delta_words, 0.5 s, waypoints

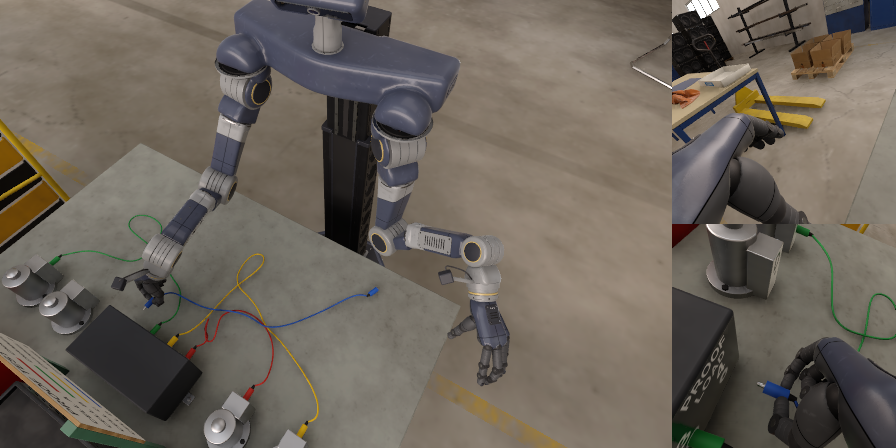R -476 979 419, 3 92 -39, -79 26 56, 2, tips 19 34 106, 20 57 108, 6 46 62, -10 43 55, -22 42 50. L 297 864 246, -23 91 -34, -35 25 90, 96, tips 15 12 123, 21 -106 124, 4 -106 125, -13 -107 122, -28 -104 102. Base. Camera 1838, 1 82 57, 100 -1 0

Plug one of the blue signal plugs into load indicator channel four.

R left 10 down 4 near 20 tipnear 1 ccw 4 close 2t501507497i501491494m500500500r500500501l500500499 L right 0 B500501500
